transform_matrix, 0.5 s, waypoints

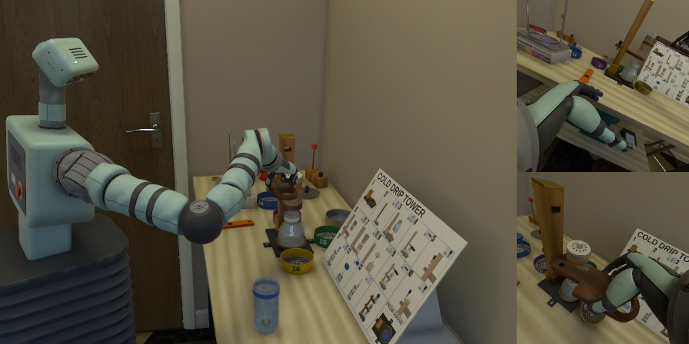R 552 -313 1049, 12 41 -91, 96 -29 -1, 38, tips 13 5 105, 13 73 105, 5 38 53. L 334 -22 876, 8 -92 -39, -99 -13 11, 81, tips 13 10 103, 18 -89 104, 3 -90 105. Base. Camera -231 -1347 1570, 53 77 -35, 83 -56 0
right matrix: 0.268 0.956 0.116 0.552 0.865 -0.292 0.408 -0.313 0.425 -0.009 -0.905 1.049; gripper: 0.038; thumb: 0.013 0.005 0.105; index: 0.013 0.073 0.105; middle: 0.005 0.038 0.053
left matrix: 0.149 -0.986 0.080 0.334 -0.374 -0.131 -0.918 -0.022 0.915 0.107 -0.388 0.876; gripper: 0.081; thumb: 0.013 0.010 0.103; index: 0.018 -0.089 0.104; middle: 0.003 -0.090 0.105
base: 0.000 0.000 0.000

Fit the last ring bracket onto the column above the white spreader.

right matrix: 0.366 0.915 0.171 0.626 0.821 -0.404 0.405 -0.285 0.439 -0.008 -0.898 1.103; gripper: 0.023; thumb: 0.014 0.023 0.103; index: 0.013 0.056 0.104
left matrix: 0.149 -0.986 0.079 0.334 -0.373 -0.130 -0.918 -0.022 0.916 0.107 -0.387 0.876
